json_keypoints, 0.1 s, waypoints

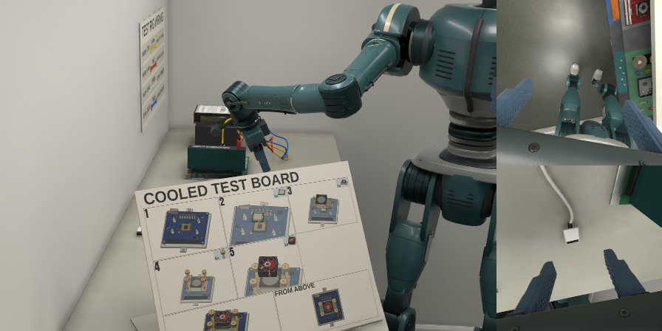R 221 -494 86, -38 18 -91, -71 -68 17, 60. L 350 155 353, 0 0 -100, 0 -100 0, 110. Base. Camera 1779 314 678, -83 -45 -33, -49 87 3
{"right": {"points": [267.2, -515.6, 194.4, 249.9, -467.0, 78.9, 192.8, -521.6, 92.2]}, "left": {"points": [349.5, 154.7, 472.6, 349.8, 89.6, 352.6, 349.6, 219.6, 352.5]}, "base": [0.0, 0.0, 0.000]}

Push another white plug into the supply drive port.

{"right": {"points": [267.1, -515.2, 244.5, 249.7, -466.8, 128.9, 193.1, -521.8, 142.1]}, "left": {"points": [349.6, 155.1, 473.1, 349.9, 90.0, 353.2, 349.6, 220.0, 353.1]}, "base": [-0.5, -0.3, 0.000]}
